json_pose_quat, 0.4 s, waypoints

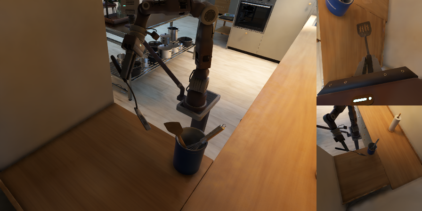R 463 -161 332, 62 16 -77, 72 26 64, 20. Camera 931 341 730, -64 -46 -62, -61 79 5
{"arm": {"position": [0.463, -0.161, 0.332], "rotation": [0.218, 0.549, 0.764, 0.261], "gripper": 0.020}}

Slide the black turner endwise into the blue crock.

{"arm": {"position": [0.413, -0.100, 0.391], "rotation": [0.281, 0.365, 0.860, 0.219], "gripper": 0.000}}
